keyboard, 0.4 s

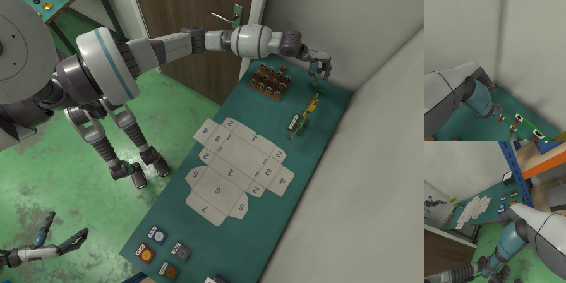R -572 1007 21, 31 44 84, 86 24 -44, 119, tips 21 -14 152, 30 130 154, 6 130 155. L 508 985 670, 33 81 -48, -88 7 -48, 17, tips 21 -32 153, 23 -84 155, 8 -54 93. Base. Camera 1183, 0 94 34, 100 0 0

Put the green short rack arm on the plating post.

L> d6 f76 w57 k3 q13 j1
